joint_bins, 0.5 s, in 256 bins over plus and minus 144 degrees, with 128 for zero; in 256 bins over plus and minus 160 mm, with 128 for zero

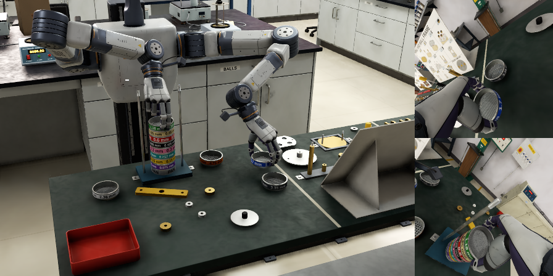R joints 120 15 -105 128 75 -84 111, 409 0 196, 0 -8 -100, 100 2 0, 76, tips 15 3 125, 24 93 126, 6 93 125, -10 43 56, -22 42 51. L joints 102 62 -123 123 44 -77 101, 493 325 46, -5 7 -100, -86 -50 0, 74, tips 16 -4 125, 23 -92 126, 6 -92 125, -10 -40 58, -21 -40 52. Torso joints 599. Base. Camera 1772 -300 800, -85 29 -43, 32 95 -1

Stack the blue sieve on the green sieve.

132 130 133 126 135 126 123 255 128 119 128 128 134 128 128 136 128 128 126 133 128 127 133 141 124 136 132 145 118 124 155 128 127 127 128 128 128 128 128 128 128 126 127 128 127 127 128 128 128 128
